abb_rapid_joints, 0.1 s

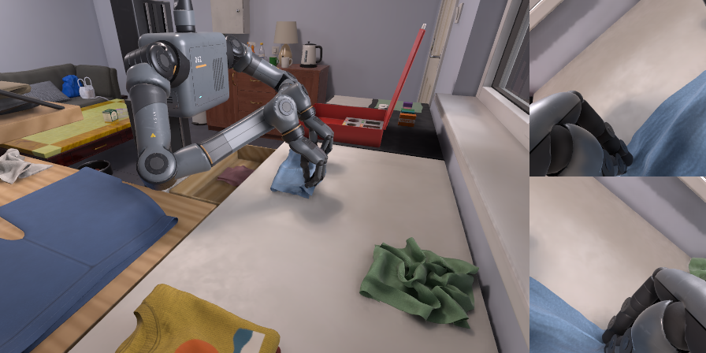R joints 20 39 -38 123 16 -90 58, 522 -137 794, -6 1 -100, 100 -7 -6, 0, tips 15 40 124, 24 48 124, 6 51 126, -13 48 121. L joints 41 49 -65 125 22 -81 77, 504 56 789, -2 -1 -100, -100 8 2, 0, tips 15 -48 122, 24 -51 125, 6 -51 126, -13 -48 121. Torso joints 553. Base. Camera 670 -877 1199, -32 82 -47, 93 37 0
T_ROB_R: MoveAbsJ [19.8,38.6,-38.3,123.3,15.7,-89.9,57.6], vmax, fine, tool0;
T_ROB_R: g_MoveTo 0.0;
T_ROB_R: Set_thumb [15.1,40.3,124.4];
T_ROB_R: Set_index [23.6,48.2,123.7];
T_ROB_R: Set_middle [5.6,51.5,125.9];
T_ROB_R: Set_ring [-12.6,47.8,120.8];
T_ROB_L: MoveAbsJ [41.3,49.4,-64.8,125.5,22.5,-80.9,76.7], vmax, fine, tool0;
T_ROB_L: g_MoveTo 0.0;
T_ROB_L: Set_thumb [14.6,-48.0,122.0];
T_ROB_L: Set_index [23.8,-50.9,125.1];
T_ROB_L: Set_middle [5.6,-51.5,125.5];
T_ROB_L: Set_ring [-12.6,-48.0,121.0];
Set_torso [552.8];
Set_base [0.0,0.0,0.0];

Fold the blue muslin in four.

T_ROB_R: MoveAbsJ [20.1,38.6,-38.0,124.3,15.6,-90.8,57.7], vmax, fine, tool0;
T_ROB_R: Set_thumb [22.6,80.3,102.6];
T_ROB_R: Set_index [21.9,30.0,113.9];
T_ROB_R: Set_middle [5.6,36.5,117.8];
T_ROB_R: Set_ring [-12.2,48.0,120.5];
T_ROB_L: MoveAbsJ [41.8,49.7,-63.9,125.9,23.1,-81.3,76.4], vmax, fine, tool0;
T_ROB_L: Set_thumb [22.1,-79.3,103.6];
T_ROB_L: Set_index [21.9,-27.1,113.3];
T_ROB_L: Set_middle [5.6,-38.2,118.8];
T_ROB_L: Set_ring [-12.9,-47.9,121.0];
Set_base [0.1,0.0,0.0];
